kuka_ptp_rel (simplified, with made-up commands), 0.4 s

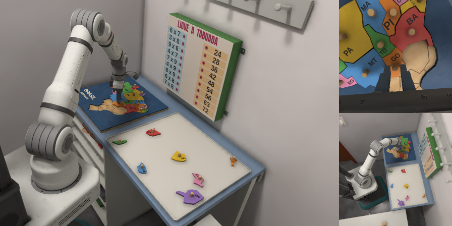R joints -21 41 95 0 44 75, 597 211 811, 0 0 -100, -81 -59 0, 19. Torso joints 430. Camera -298 -617 1580, 71 41 -57, 56 -82 10

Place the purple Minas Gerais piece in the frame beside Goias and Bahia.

PTP_REL {A1 4.75, A2 -7.01, A3 8.59, A4 0.00, A5 -1.66, A6 -6.83}
GRIP(28.8)
